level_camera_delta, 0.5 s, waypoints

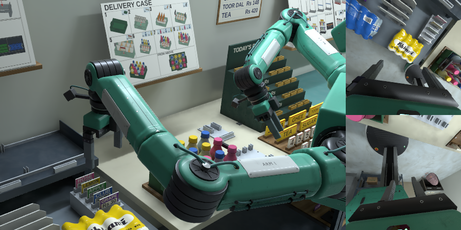R 396 673 1329, 56 80 -21, 35 0 93, 46. L -129 592 990, 1 100 0, 46 0 89, 110. Base. Camera 901, 3 43 90, 100 -7 0

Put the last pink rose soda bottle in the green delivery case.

R514498499500500499500 L500500500500500500500 B500500500
